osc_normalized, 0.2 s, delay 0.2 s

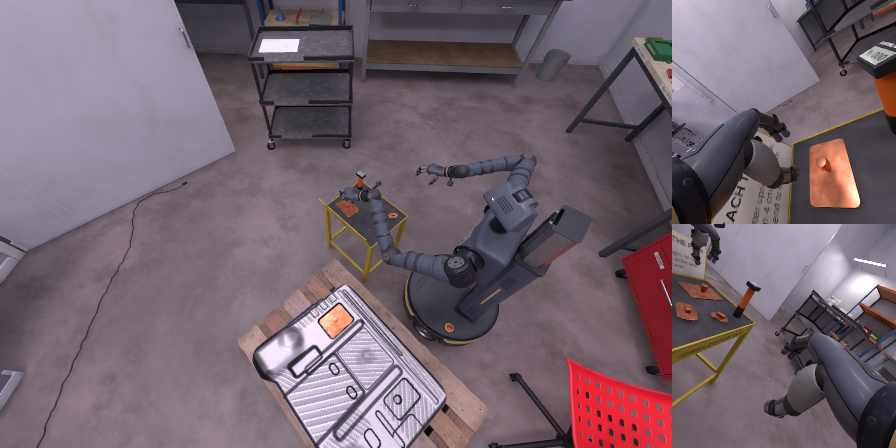R 502 -303 654, 40 10 -91, 90 15 41, 78, tips 15 0 124, 23 93 126, 6 93 125, -10 40 66, -22 39 60. L 754 99 642, 34 6 -94, -93 -13 -35, 46, tips 15 -16 124, 24 -78 126, 6 -77 125, -10 -40 66, -21 -40 59. Base. Camera 121 878 1902, 38 -40 -84, -75 -66 -2

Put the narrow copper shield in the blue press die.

[0.000, 0.000, 0.000, 0.000, 0.000, 0.000, -0.62, 0.000, 0.000, 0.000, 0.000, 0.000, 0.000, 0.000, 0.000, 0.000, 0.000, 0.000, 0.000, 0.000, 0.000, 0.000, 0.019, -0.026, -0.095, 0.001, 0.002, -0.017, 0.04, 0.000, 0.000, 0.000, 0.000, 0.000, 0.000, 0.000, 0.000, 0.000, 0.000, 0.000, 0.000, 0.000, 0.000, 0.000, 0.000, 0.000, 0.000]
